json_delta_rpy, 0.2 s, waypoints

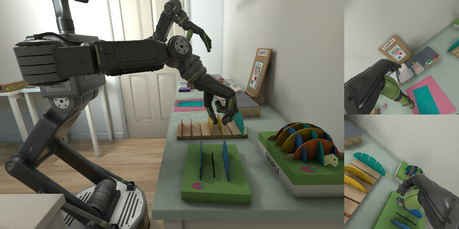R 613 -348 105, 4 -1 -100, 100 -4 4, 10, tips 15 34 125, 24 59 125, 7 59 125, -10 40 64, -22 40 58. L 576 134 285, 0 0 -100, -100 0 0, 96, tips 15 12 123, 21 -106 124, 4 -106 125, -13 -107 122, -28 -104 102. Camera 525 -885 312, -8 94 -33, 100 7 -7

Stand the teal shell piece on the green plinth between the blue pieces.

{"right": {"position": {"x": 27.8, "y": 44.0, "z": 0.7}, "rotation": {"roll": 0.2, "pitch": 0.9, "yaw": 0.7}, "grip": 0.11, "thumb": {"thumb_x": 0.0, "thumb_y": -0.7, "thumb_z": -0.1}, "index": {"index_x": 0.0, "index_y": 0.1, "index_z": 0.0}, "middle": {"middle_x": 0.0, "middle_y": 0.1, "middle_z": 0.0}, "ring": {"ring_x": 0.0, "ring_y": 0.0, "ring_z": 0.9}, "little": {"little_x": 0.3, "little_y": -0.2, "little_z": 0.9}}, "left": {"position": {"x": -0.6, "y": -0.5, "z": 0.5}}}
